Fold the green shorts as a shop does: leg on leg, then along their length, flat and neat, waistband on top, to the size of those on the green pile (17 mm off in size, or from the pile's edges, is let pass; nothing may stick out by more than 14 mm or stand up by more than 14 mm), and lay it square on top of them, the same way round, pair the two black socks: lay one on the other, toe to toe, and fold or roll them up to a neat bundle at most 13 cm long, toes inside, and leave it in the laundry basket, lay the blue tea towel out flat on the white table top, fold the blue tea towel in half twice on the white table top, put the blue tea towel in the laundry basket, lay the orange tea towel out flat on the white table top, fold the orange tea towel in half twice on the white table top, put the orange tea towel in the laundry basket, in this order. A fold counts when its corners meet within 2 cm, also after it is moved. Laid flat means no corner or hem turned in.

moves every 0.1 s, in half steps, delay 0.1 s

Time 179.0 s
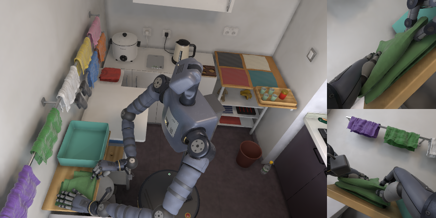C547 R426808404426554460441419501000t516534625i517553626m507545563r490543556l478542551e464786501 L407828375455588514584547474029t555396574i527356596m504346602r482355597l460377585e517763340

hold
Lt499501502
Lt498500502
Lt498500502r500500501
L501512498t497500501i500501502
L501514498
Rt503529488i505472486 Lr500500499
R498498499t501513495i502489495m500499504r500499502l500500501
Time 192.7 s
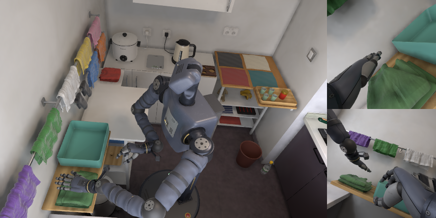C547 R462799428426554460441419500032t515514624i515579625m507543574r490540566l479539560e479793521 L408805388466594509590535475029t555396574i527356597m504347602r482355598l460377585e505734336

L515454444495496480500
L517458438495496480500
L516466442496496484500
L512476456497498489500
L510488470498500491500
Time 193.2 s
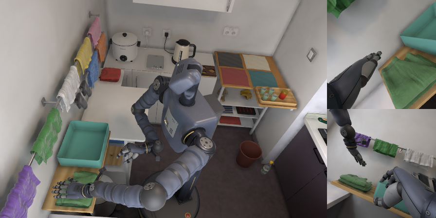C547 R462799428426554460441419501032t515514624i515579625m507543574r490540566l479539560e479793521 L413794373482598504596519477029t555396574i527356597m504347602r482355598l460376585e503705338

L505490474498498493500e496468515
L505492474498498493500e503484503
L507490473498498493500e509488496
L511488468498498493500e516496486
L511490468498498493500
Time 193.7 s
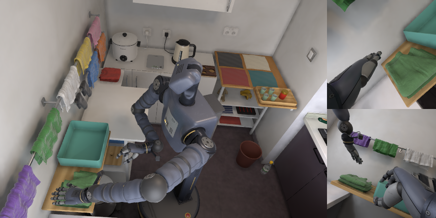C547 R462799428426554460441419500032t515514624i515579625m507543574r490540566l479539560e479793521 L415791365488599502597512478029t555396574i527356597m504347602r482355598l460376585e503696341

L508494479499500496500
hold
hold
L499500502
hold
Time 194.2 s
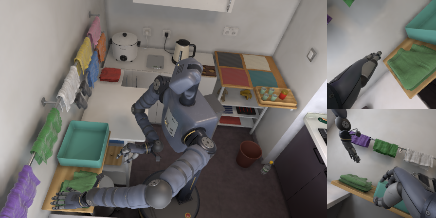C547 R462799428426554460441419500032t515514624i515579625m507543574r490540566l479539560e479793521 L417790361491600501597509479029t555396574i527356597m504347602r482355598l460376585e507698337

R501500502 L502506509501500502500e493494509
R503500505 L502514517502500507500e492502506
R505500512 L503522528502500509500
R508500517 L503528534503500511500
R510500517 L503530534504500516500
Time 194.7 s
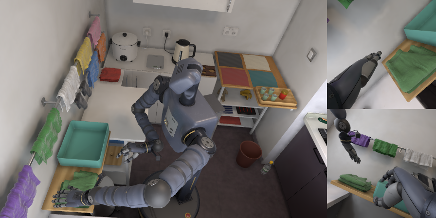C547 R462799430426554460441419500032t515514624i515579625m507543574r490540566l479539560e479793523 L417792365488599502597513479029t555396574i527356597m504347602r482355598l460376585e507701336

R513500522e514500525 L503538534505500520500
R514502531e527502537 L503548536506500524500
R517500538e526498540 L503554534505500526500
R519500543 L504556530506500524500
R521500543 L504560524504500522500
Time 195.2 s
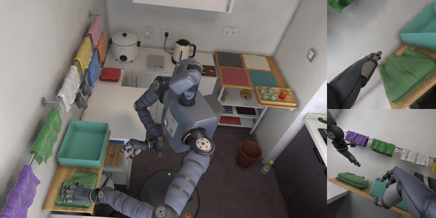C547 R466799437426554460441419500032t515514624i515579625m507543574r490540566l479539560e483792530 L417803374470595507593531480029t555396574i527356597m504347602r482355598l460376585e516732328

R521500545 L503562518505500520500
R520500541 L503552511504500516500
R516502531 L502540507501500511500
R509500519 L500522506500500506500
hold
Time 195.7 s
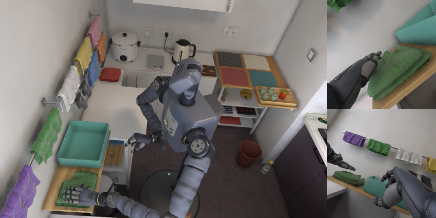C547 R471799447426554460441419500032t515514624i515579625m507543574r490540566l479539560e486789540 L417816378456589510588545482029t555396574i527356597m504347602r482355598l460376585e525758332

L500500500
hold
hold
L502504501
L500510500
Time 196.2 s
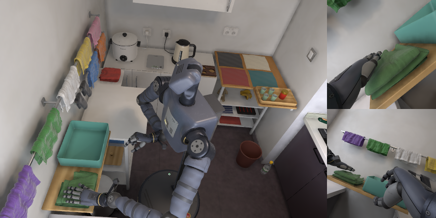C547 R471799448426554460441419500032t515514624i515579625m507543574r490540566l479539560e486789540 L417818379455589510587546482029t555396574i527356597m504347602r482355598l460376585e526760333

L500516500
L500520500
L500526500
L500526500
L500526500
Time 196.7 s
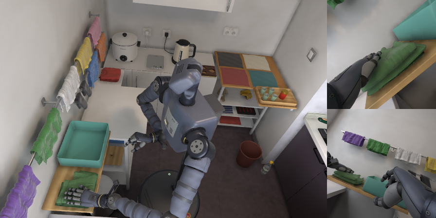C547 R471799448426554460441419500032t515514624i515579625m507543574r490540566l479539560e486789540 L417823379455589510587546482029t555396574i527356597m504347602r482355598l460376585e526763335

L501524498
L501520498
L500514500
L500510500
Lr501500500
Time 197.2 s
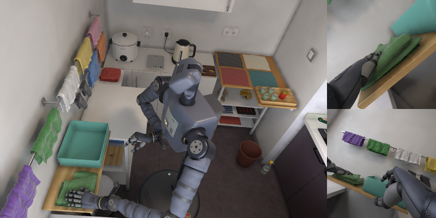C547 R471799448426554460441419500032t515514624i515579625m507543574r490540566l479539560e486789540 L417828379455589510587546482029t555396574i527356597m504347602r482355597l460376585e527767337

hold
hold
L501506498t500501501
L501512498
L501516498t501501501i499501501
L502518499r500501501
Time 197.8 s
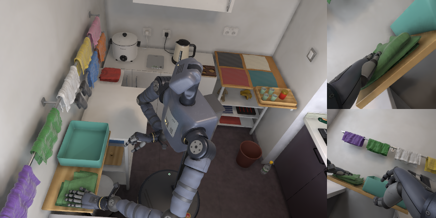C547 R471799449426554460441419500032t515514624i515579625m507543574r490540566l479539560e486789540 L417829379454588510587547482030t555396574i527356596m504347602r483355597l460376585e527768338

L502518499
L501520498i500502502
L501522498m500499500
L501522498
L502524499m500501501r499502502
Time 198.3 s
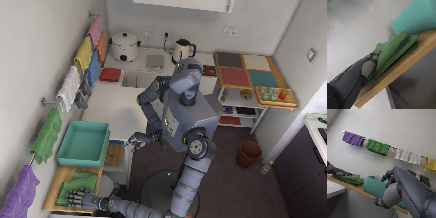C547 R472799449426554460441419501032t515514624i515579625m507543574r490540566l479539560e486789540 L417830379454588511586548482030t555396573i527356595m504345601r483354596l460376585e528770339

Li500503503m499500500
L503526497t502502502m500499499
Li500503503
L503526497t502502503i500503504m500500499
L503528497
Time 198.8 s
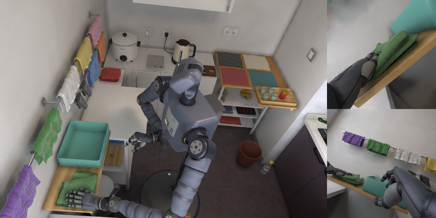C547 R472799449426554460441419501032t515514624i515579625m507543574r490540566l479539560e486789540 L417830379453588511586548482030t555395573i527356595m504344600r482355597l460376585e528771340

L501528496497500497500m500502501r500502503
L501528496t502503503m500503502
Li499504505
L501530496m500502502
L503530497m501503503r501502503
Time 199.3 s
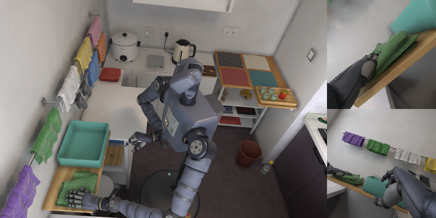C547 R472799449426554460441419501032t515514624i515579625m507543574r490540566l479539560e486789540 L417830379452587511585549482029t555396574i527356596m504347601r482355597l460376585e528772340

Lm501503504
Li500504504r501503503
Li500504504m500502503r500501501
Lt501502503m500500501r500501501
L503530497r500502502
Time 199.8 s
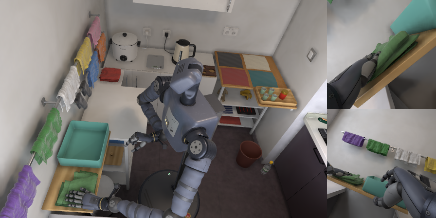C547 R472799449426554460441419501032t515514624i515579625m507543574r490540566l479539560e486789540 L417830379452587511585549482029t555396574i527357597m505348603r483354597l460376585e528772340

Lt500502503
L503524497t500502503r500503502
L504510495t499502503r500503502
L504494495
L502474494
L503462497t498500501m499500500
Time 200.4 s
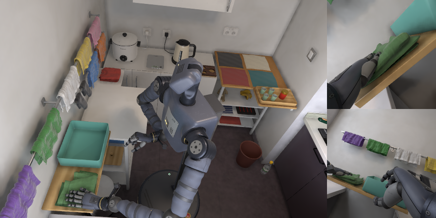C547 R471799449426554460441419501032t515514624i515579625m507543574r490540566l479539560e486789540 L417829379453588511586548482029t554397576i527358598m505347603r483357598l460376585e528770338

L503460503t497499500i500501501m500499499r500499500
L503468518t500498499i500498498r500498499
L501478540t502499498i500497497m500499499
L502488561t504500498i500497497r500499499
L503494565
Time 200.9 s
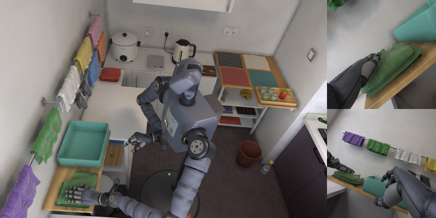C547 R471799448426554460441419500032t515514624i515579625m507543574r490540566l479539560e486789540 L418821382454588510586547482029t553396576i527358599m505347602r483356598l460376585e526764335

L502500561e482514520
L503506557
L503510549
L502512538
L499508525
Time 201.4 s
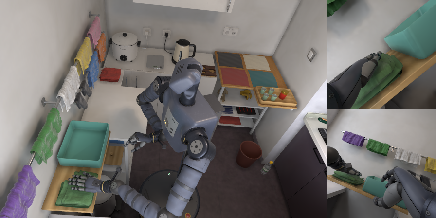C547 R471799448426554460441419500032t515514624i515579625m507543574r490540566l479539560e486789540 L418821398454589510587547482030t556396574i527356597m504346602r483355597l460376585e522768341

L501504511
hold
hold
L500504500
L498510501
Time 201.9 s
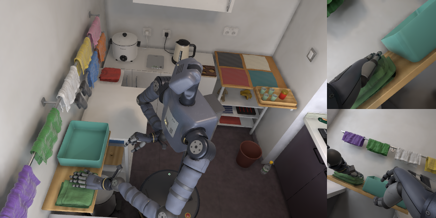C547 R471799448426554460441419500032t515514624i515579625m507543574r490540566l479539560e486789540 L418822401454588510586547482030t556396574i527356597m504346602r483355597l460376585e522770342

L498516501
L498520499
L500522500
L499522502
L499516502
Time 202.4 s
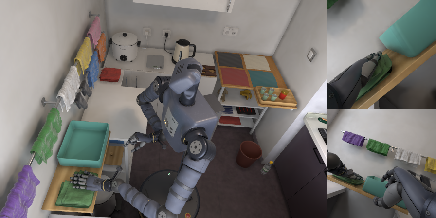C547 R471799448426554460441419500032t515514624i515579625m507543574r490540566l479539560e486789540 L418827401454588510587547482030t556396574i527356597m504346602r483355597l460376585e522773345

L499512502
hold
Ll499499499
hold
hold
Lt499500500
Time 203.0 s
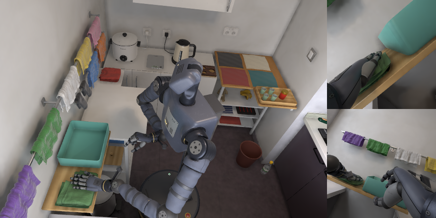C547 R471799448426554460441419500032t515514624i515579625m507543574r490540566l479539560e486789540 L418828401454588510586547482030t556396574i527356597m504346602r482355597l460375583e523774346

L500506500i500501500r500501501
L500512500
L500516500
L501516498t501500500l500501501
L501518498i500501501r500501502
L501520498i500501502l500502502
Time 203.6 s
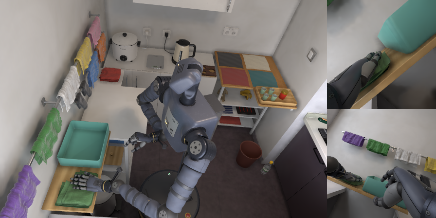C547 R471799449426554460441419500032t515514624i515579625m507543574r490540566l479539560e486789540 L418830401453588510586548481030t555396574i527356596m504346602r482354596l460375583e523776347

L501520498r500502503l501503503
L501522498r500503503
L501522498l501503503
L501524498t501501501l500503503
Li500502502r500503503
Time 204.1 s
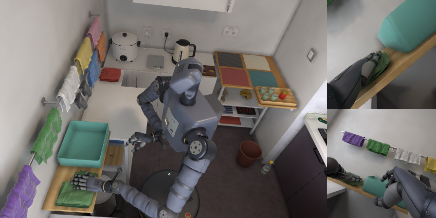C547 R472799449426554460441419501032t515514624i515579625m507543574r490540566l479539560e486789540 L418830402453588510586548481030t555396574i527356596m504346602r482354596l460377584e523776348

L502524499
L502526499t500501501
Lt499501501
L501526496i501501502r500503504l500503504
Lt499500501
Lt498499501m500501500
L502528499t497499501i500502502
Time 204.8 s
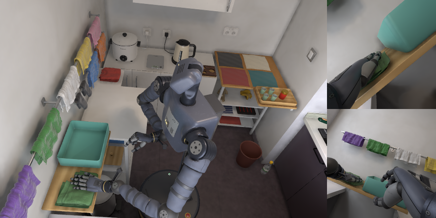C547 R472799449426554460441419501032t515514624i515579625m507543574r490540566l479539560e486789540 L417831402453588510586548481030t554396574i527356597m504346602r482354597l460377584e524777348

Lr500504504
L501526496t498500501m500499500l501504504
Lt500501501r501504504
hold
Ll501503504
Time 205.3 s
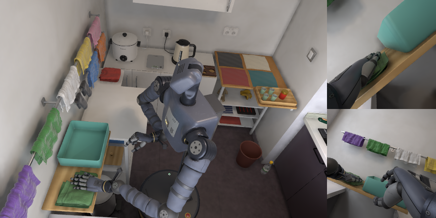C547 R472799449426554460441419501032t515514624i515579625m507543574r490540566l479539560e486789540 L417831402452587510585549481029t551395575i527357597m504346601r482355597l460377585e524777348

hold
Lt499500500m500500499
hold
L499502498501500498500m500501500
L501502496499498496500
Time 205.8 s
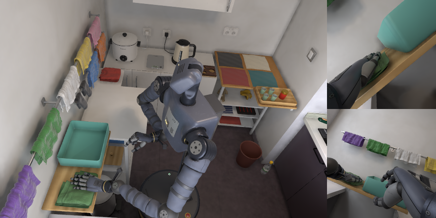C547 R472799449426554460441419501032t515514624i515579625m507543574r490540566l479539560e486789540 L417830402452587510585549481029t551395574i527357597m504346601r482355597l460377585e524777348

L503498497t499500501i500501501
L505478497i499500500m500499500
L503460497501500496500t499500500i500500499m500499500r500501502
L502450494t501500500i500499499l500501500
L496452491t504500500r500498498l499498497
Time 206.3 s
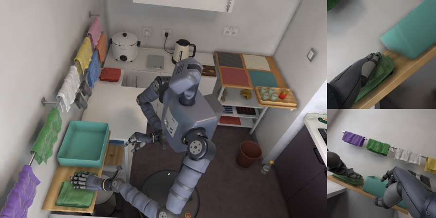C547 R471799448426554460441419500032t515514624i515579625m507543574r490540566l479539560e486789540 L418824401454588510587547482028t550395575i527358598m504346602r483357600l461380589e523773344

L490456485r500498497
L479460478501500498500t503501499l499497497e479458480
L473466470
L472474467
L476482473499500498500t501500500
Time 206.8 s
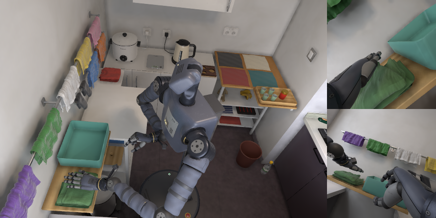C547 R471799448426554460441419500032t515514624i515579625m507543574r490540566l479539560e486789540 L414813395455589510587546482030t554396574i527357597m504346602r483355597l460377585e519763339

L484488483
L491496493
L498500499
hold
hold
L503504505501500498500
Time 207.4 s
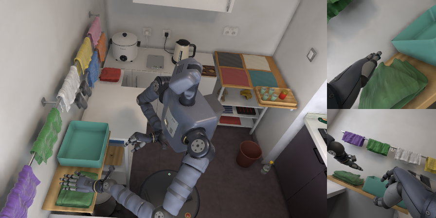C547 R471799448426554460441419500032t515514624i515579625m507543574r490540566l479539560e486789540 L411811392456589509588545482030t555396574i527357597m504346602r483355597l460377585e517759338

L504510509500500494500
L505516514498500491500
L505520514497500489500
L505524512497500489500
L502524507496500491500
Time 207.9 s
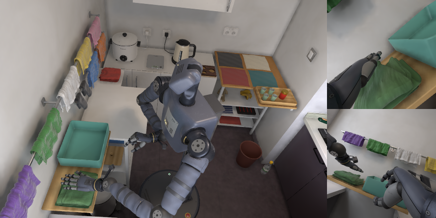C547 R471799448426554460441419500032t515514624i515579625m507543574r490540566l479539560e486789540 L412814394462592508590539482030t555396574i527357597m504346602r483355597l460377585e514758339

L501526502498500493500
L502528501
L502530501
L500528500
L500520500
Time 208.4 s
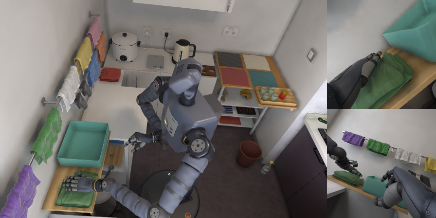C547 R471799448426554460441419500032t515514624i515579625m507543574r490540566l479539560e486789540 L412822395466594507592534481030t555396574i527357597m504346602r483355597l460377585e512760341

L500516500
hold
hold
hold
hold
L500504500
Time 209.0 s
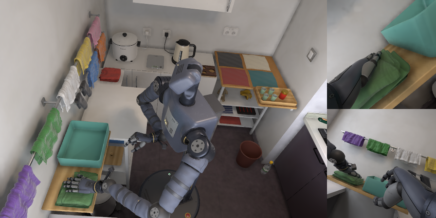C547 R471799448426554460441419500032t515514624i515579625m507543574r490540566l479539560e486789540 L412825395466594507592535481030t555396574i527357597m504346602r483355597l460377585e513762342

L500506500
L502508501
L502508501
Lm500501500
L501506498m500501501
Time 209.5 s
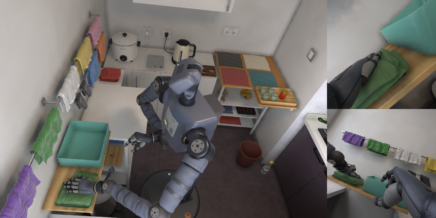C547 R471799448426554460441419500032t515514624i515579625m507543574r490540566l479539560e486789540 L412826395466594507592535481030t555396574i527357597m504346601r483355597l460377585e513763343

Lr499501501
L502506501m500501501
L502506501m500502502r499501502
L502508501
L500508500m500502502
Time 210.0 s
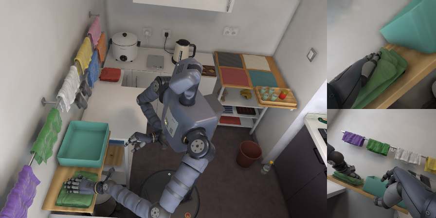C547 R471799448426554460441419500032t515514624i515579625m507543574r490540566l479539560e486789540 L413827395466594507592535481030t555396574i527357597m504346601r482354596l460377585e513764343

L501508498
L502508499r500503502
L502510499t501500500m500502503l501501501
hold
L501510498m501503504r500502503
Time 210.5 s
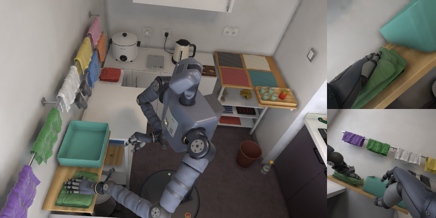C547 R471799449426554460441419500032t515514624i515579625m507543574r490540566l479539560e486789540 L413828395465593507591536481030t556396574i527356597m504345600r482354596l460377585e514765344

L502510499r500503504
L502510499t501501500m501504504l500501501
L502512499
Lt500501500
Lt500500501r499503504
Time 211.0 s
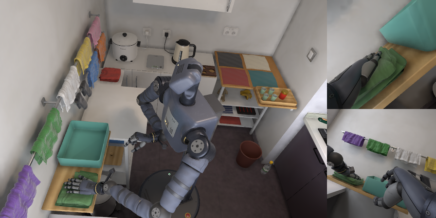C547 R471799449426554460441419500032t515514624i515579625m507543574r490540566l479539560e486789540 L413828395465593507591536481030t556396574i527356597m505346601r483354596l460377585e514765344

Lm500504504r499504504
hold
Lr500504504
Lt501500500
L501496498501500498500m500503504
L501490498502500494500t501501500r500504505
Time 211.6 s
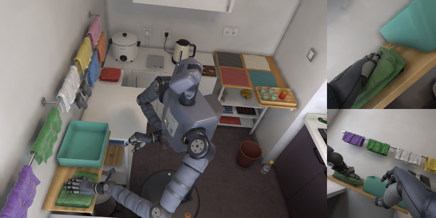C547 R471799449426554460441419500032t515514624i515579625m507543574r490540566l479539560e486789540 L413828395464593507591536481030t556396574i527356597m504347601r482355597l460377585e514766344

L502478499t501501500l500501501
L502460499500500494500t499500500l499500500
L501446498r499501502l500499500
L501440498499500496500t498499500m500499499r500499498
L501442496500498494500m500498497r500497497
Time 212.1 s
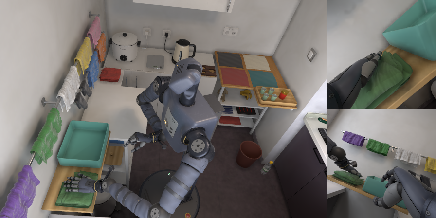C547 R471799448426554460441419500032t515514624i515579625m507543574r490540566l479539560e486789540 L413820395467594507592533481029t557397574i527357597m504349605r482358601l460377585e513759340

L503446488498498491500m500497497r500497497l500499499e486446482
L505450483499496489500e489442480
L507450475499496489500
L511452466499496489500
L514454458498496491500l500500499
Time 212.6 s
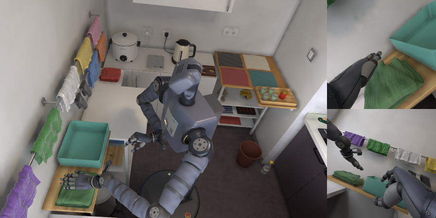C547 R471799448426554460441419500032t515514624i515579625m507543574r490540566l479539560e486789540 L414806391474597506595526483030t555396574i527357597m504346602r482355598l460376584e511745335

L515458452499496489500
L517460447497496489500
L516462442496496491500l500499499
L518466441498496491500e527454476
L517474445500498492500e524464482
